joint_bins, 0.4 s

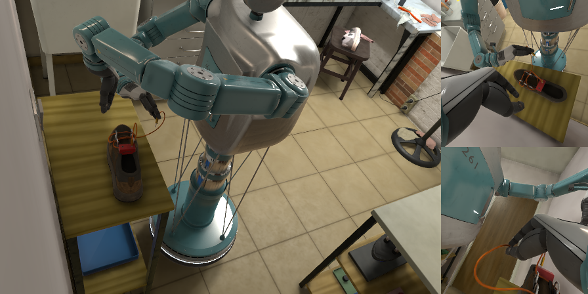R joints 37 34 -58 95 137 -64 -75, 292 -1 187, -47 67 -57, -1 65 76, 0, tips 15 37 125, 16 54 126, 7 44 63. L joints 110 13 -103 77 118 -82 -58, 463 54 304, 19 41 -89, 45 77 45, 5, tips 15 -33 124, 16 -62 125, 6 -44 74. Torso joints 408. Base. Camera 604 781 1010, -42 -54 -73, -89 38 23

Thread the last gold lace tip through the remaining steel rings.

140 146 124 165 87 158 136 1 128 128 128 128 128 128 128 128 128 117 124 117 121 126 145 152 14 128 128 128 128 128 128 128 128 128 128 128 128 128
